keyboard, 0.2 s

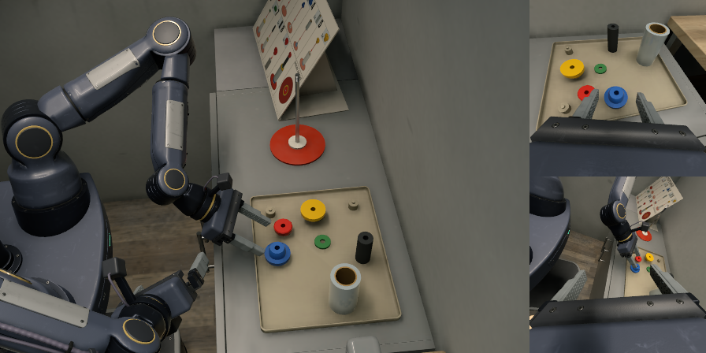R -185 803 486, 7 57 82, 87 -43 23, 110. L -51 993 696, 79 60 -14, -17 0 -98, 64. Base. Camera 1074, -3 76 65, 100 4 0

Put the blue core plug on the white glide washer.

L> d1 f1
